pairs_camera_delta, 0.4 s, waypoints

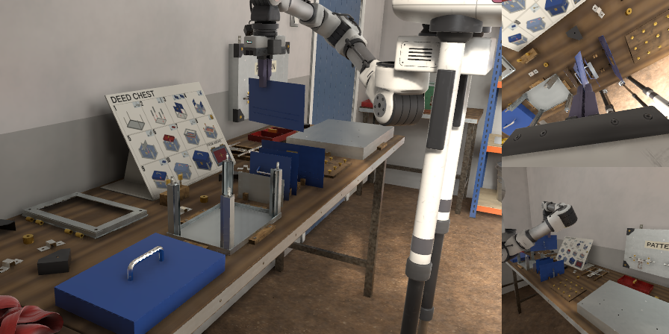R 36 -225 1272, -1 95 31, 73 -21 65, 2. Base. Camera 445, 2 -96 -28

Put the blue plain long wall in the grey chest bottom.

position x=-49 y=+11 z=-78 rotation rx=-1.1 ry=+27.0 rz=+8.6 grip=-2
